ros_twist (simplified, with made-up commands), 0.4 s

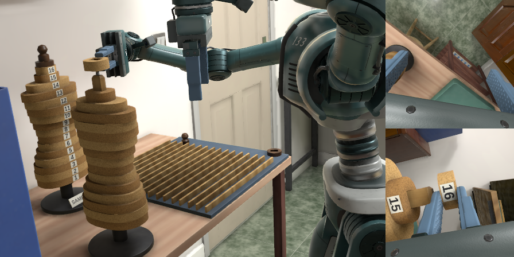R 574 61 474, 7 100 -1, 1 1 100, 21. L 316 327 468, 0 0 -100, 0 100 0, 110. Base. Camera 214 1140 654, 14 -94 -31, -99 -12 -8

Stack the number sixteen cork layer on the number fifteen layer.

right_twist: {linear: {x: 0.000, y: -0.001, z: -0.022}, angular: {x: 0.00, y: 0.00, z: 0.00}}
right_gripper: {position: 0.000}
left_twist: {linear: {x: 0.000, y: 0.000, z: 0.000}, angular: {x: 0.00, y: 0.00, z: 0.00}}
left_gripper: {position: 0.110}
cmd_vel: {linear: {x: 0.000, y: 0.000}, angular: {z: 0.000}}
